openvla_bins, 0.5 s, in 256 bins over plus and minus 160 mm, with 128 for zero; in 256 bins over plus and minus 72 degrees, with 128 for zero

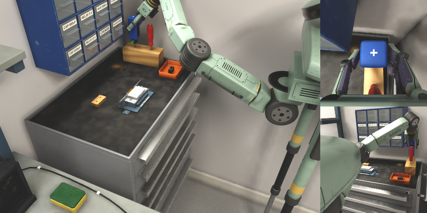R -125 -385 1387, -59 47 65, 35 -58 73, 58. Base. Camera 734, 0 -79 -61

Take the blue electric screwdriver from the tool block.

128 128 128 128 128 128 68 128 128 128
